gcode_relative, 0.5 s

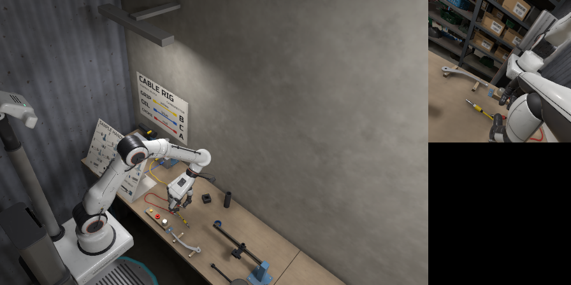R 455 -142 62, -11 -7 -99, -99 9 10, 11, tips 24 43 155, 25 89 157, 9 62 105, -14 57 94, -30 55 85. Base. Camera -223 -851 1439, 58 46 -68, 67 -74 8

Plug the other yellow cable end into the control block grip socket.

G91 G1 X-6.6 Y-16.1 Z-16.7 A0.4 B-0.2 C-6.9 S11.1
